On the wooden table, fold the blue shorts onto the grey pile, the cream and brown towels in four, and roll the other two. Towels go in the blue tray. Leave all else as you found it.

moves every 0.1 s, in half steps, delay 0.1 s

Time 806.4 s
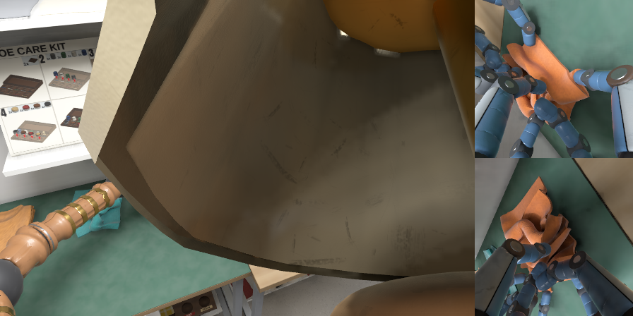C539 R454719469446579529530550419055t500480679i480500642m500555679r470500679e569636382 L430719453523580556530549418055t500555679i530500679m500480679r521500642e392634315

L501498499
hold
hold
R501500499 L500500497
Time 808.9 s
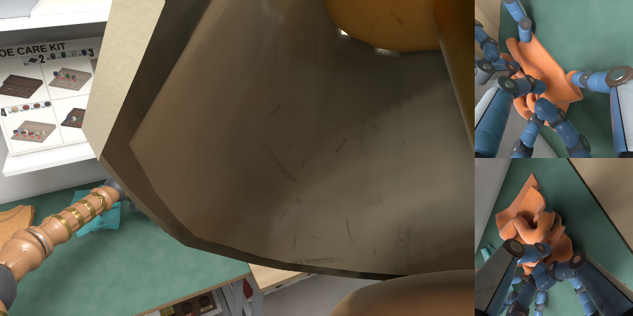C539 R457721467446579529529550419050t500480679i480500642m498550678r470500679e572637382 L429720450523579557530550419051t500551678i530500679m500480679r521500642e389635313

R516500482 L490502479
R517500483 L490502479
R516498485 L489500477
R516498485 L489500477
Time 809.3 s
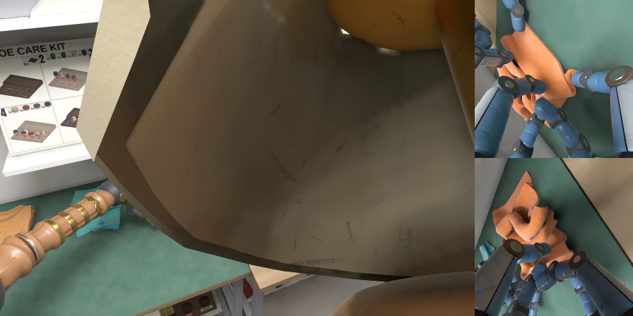C539 R460721464446579529529550419050t500480679i480500642m499550678r470500679e578637382 L427720446523579557530550419051t500551678i530500679m500480679r521500642e386634309

R514498483 L490502479
L495502486
R503500494 L497502491499500501500
L499502496
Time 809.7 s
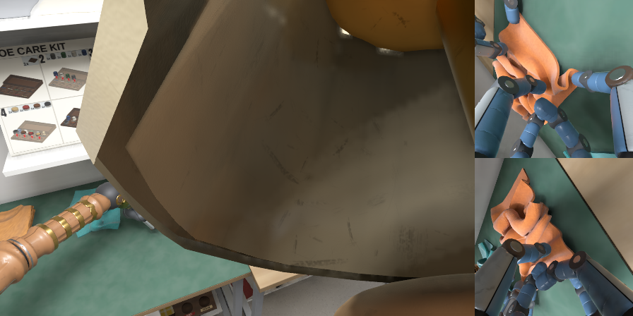C539 R462721462446579529529550419050t500480679i480500642m499550678r470500679e583637382 L426720444523579557530550419051t500551678i530500679m500480679r521500642e383635306

hold
R503498497m501505501
R509498489 L497500486
R516498476 L499500473
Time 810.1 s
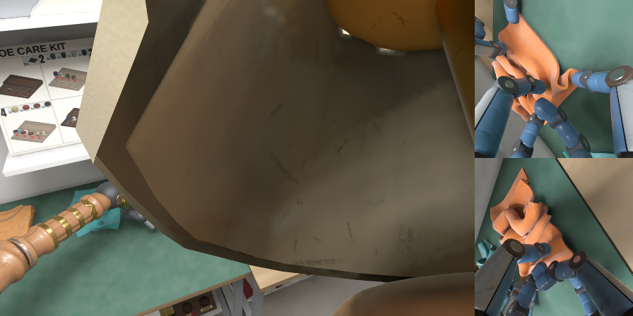C539 R463721462446579529530550419050t500480679i480500642m499550678r470500679e583637382 L426720443523579557530550419051t500551678i530500679m500480679r521500642e383634306

R519498471e524496499 L499500467
R519498471 L500500466e487498487
R517498469 L499500467
R519498471 L499500467
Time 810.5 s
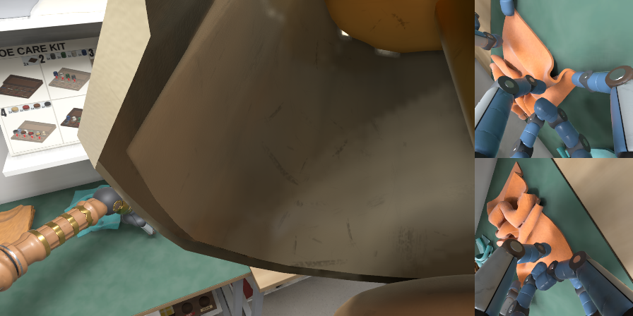C539 R467721456446579529529550419050t500480679i480500642m499550678r470500679e589636382 L425720437522579557530550419052t500551678i530500679m500480679r521500642e379634302

R519498471 L500502466
R519498471 L502500467
R519498471 L500500469
R519498471 L502500467
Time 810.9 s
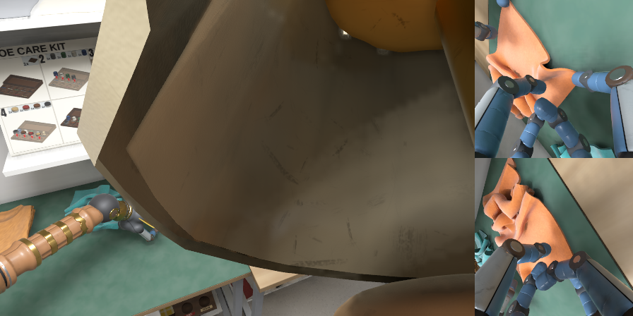C539 R471721450446579530529550419051t500480679i480500642m499551678r470500679e596636380 L425720431522579557530550419052t500551678i530500679m500480679r521500642e375634297

R517500469 L505500468e490502484
R515500469 L507500468e490498487
R515500469 L507500468e492500486
R515500466 L510500468e493504484
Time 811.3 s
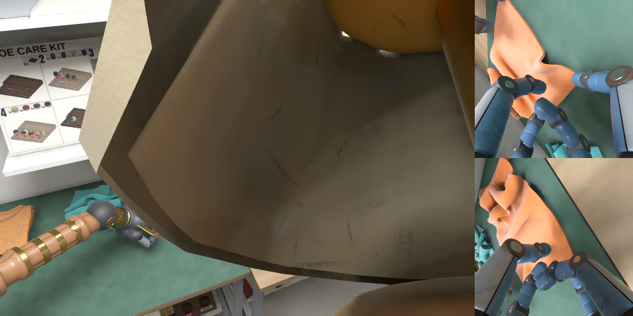C539 R474720444446579529529550419051t500480679i480500642m499551678r470500679e603637379 L426720424522579557530550419051t500551678i530500679m500480679r521500642e372634292

R515498466 L510500468e493506484
R515500469 L509500466e492506483
R512500469 L510500468e493506484
R513498468 L510500468e493506484
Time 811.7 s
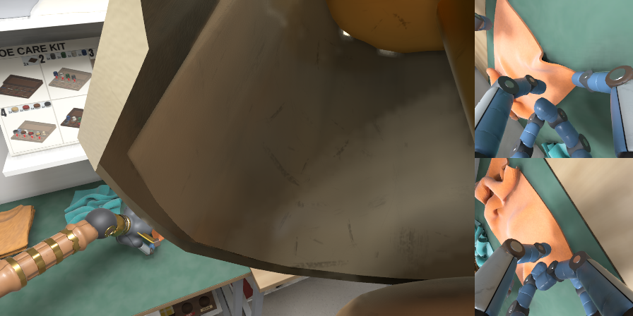C539 R477721437446579529529550419051t500480679i480500642m500551678r470500679e608638377 L428720417522579557530550419052t500551678i530500679m500480679r521500642e370635287

R513498468 L510500468e495506486
R513498470 L507500468e495504486
R509498480 L506500477
L504500490
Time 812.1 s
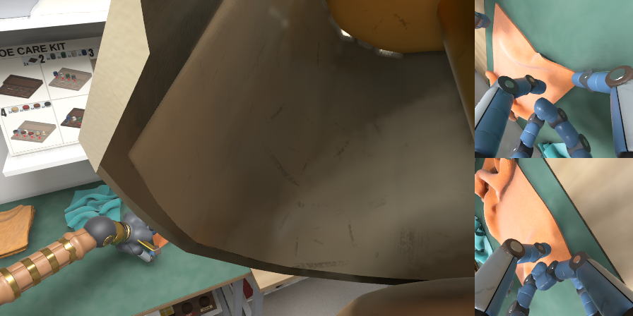C539 R480720430446579529529550419054t500480679i480500642m500554679r470500679e613640374 L430720411522579557530550419051t500551678i530500679m500480679r521500642e367636282

R501500499
hold
R501498499 L501498499
R501484499m501501501 L501484499
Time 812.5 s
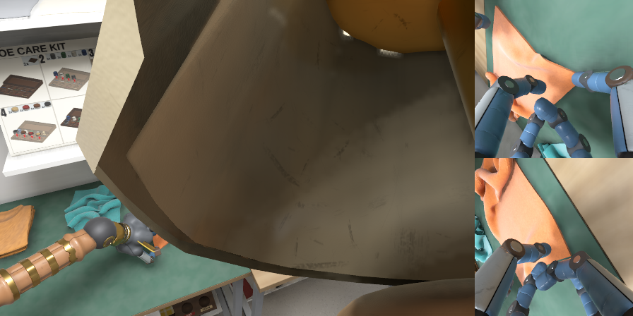C539 R480721430446579529530550419054t500480679i480500642m499554679r470500679e614640374 L430720410522579557529550418051t500551678i530500679m500480679r521500642e367636281

R500468497m501502501 L501470499
R497472503493500496500m500501500 L501472504492500497500
R493488510482500490500m500499500 L507486510479500495500
R489496514476502487500 L511496517473498495500
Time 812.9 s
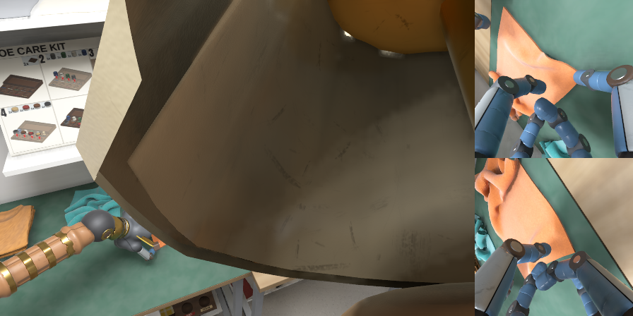C539 R480716431448581526531546417056t500480679i480500642m500556679r470500679e613636376 L430716411524582553530545416055t500555679i530500679m500480679r521500642e367633283

R489498514475502488500m500499500 L511498520473498495500e530472565
R490496513475500488500 L510496516475500494500e532478561
R490494513476500487500 L511494514475500494500
R489494511476500487500 L511494514473498495500
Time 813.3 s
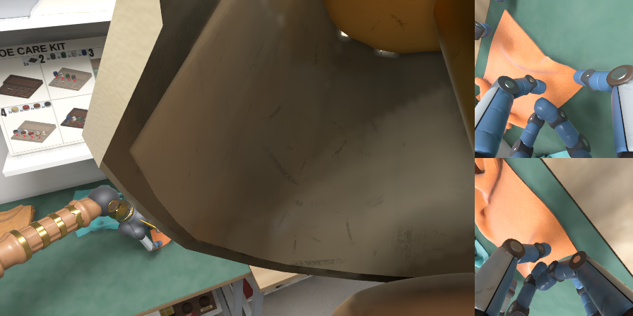C539 R478716434456589509533526409055t500480679i480500642m500555679r470500679e602630381 L432716414527590535533526409055t500555679i530500679m500480679r521500642e372626295

R490496513476502487500 L510496516473498495500
R491498514476502487500e422488512 L510498516475500494500
R490498513479500487500e416492509 L510498516475500494500
R493496507486500491500e439500503 L507496510483500497500
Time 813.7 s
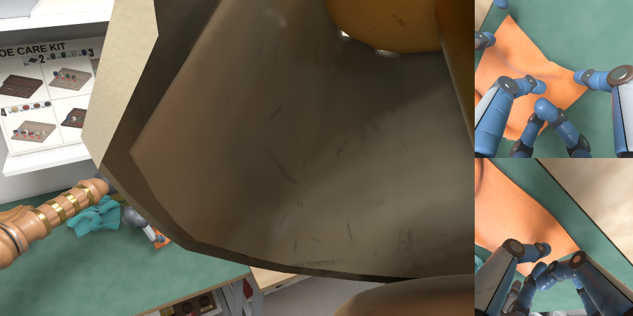C539 R475716436465593492534505406055t500480679i480500642m500555679r470500679e587627384 L435716418531594516534505406055t500555679i530500679m500480679r521500642e381625307

hold
L501498496
hold
hold
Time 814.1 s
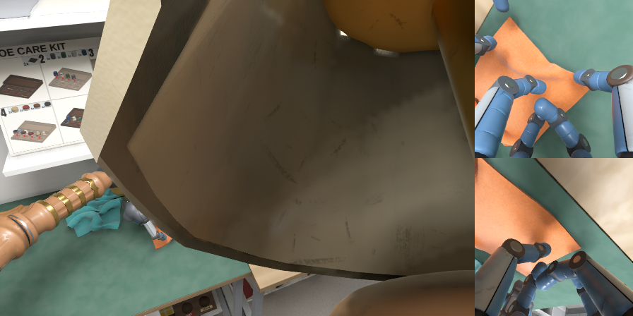C539 R475716437468594488534500406055t500480679i480500642m500555679r470500679e581627385 L435716418532594512534500406055t500555679i530500679m500480679r521500642e385625312

hold
R500502500 L500500500
R500502500 L500500500
hold
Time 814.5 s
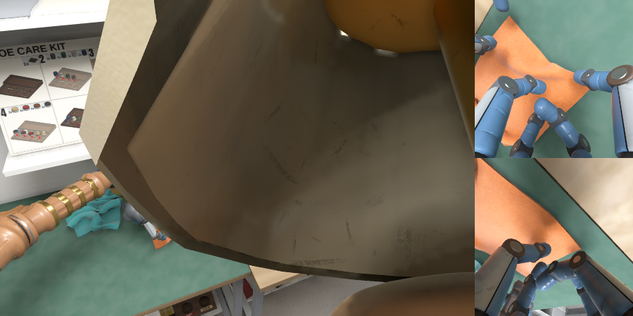C539 R475716437468594488534500406055t500480679i480500642m500555679r470500679e581627385 L435716419532594512534500406055t500555679i530500679m500480679r521500642e385625312

hold
Lt500493500i508500500m500493500
Lt500485500i507500499
Lt500485500i507500499m500493500
Lt500489500i508500500m500493500
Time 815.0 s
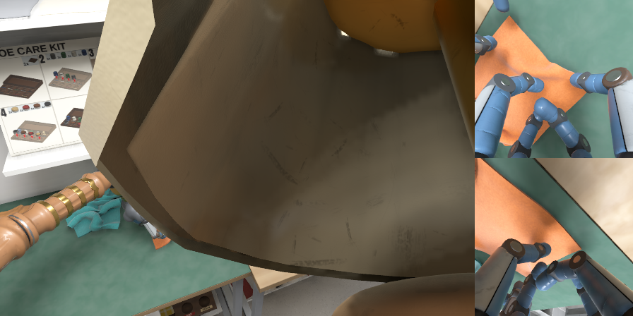C539 R475716437468594488534500406055t500480679i480500642m500555679r470500679e581627385 L435716419532594512534500406050t500544679i536500678m500475679r521500642e385625312

Li510500501m500493500
Li510500501m500493500
Li510500500m500492500
Li510500500
